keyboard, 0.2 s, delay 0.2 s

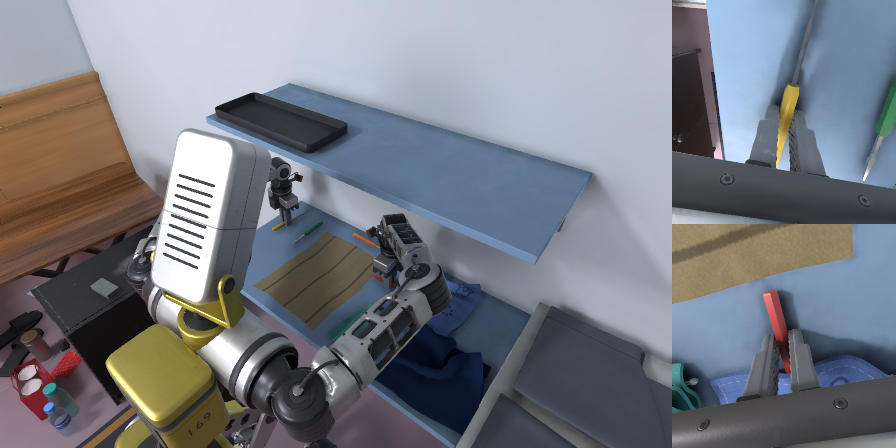R 132 860 798, 0 100 1, 64 -1 77, 12. L -194 860 1090, 1 100 0, 65 0 -76, 12. Base. Camera 873, -2 63 78, 100 3 0

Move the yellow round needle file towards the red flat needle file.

R> x12 L> r24 s6 x12
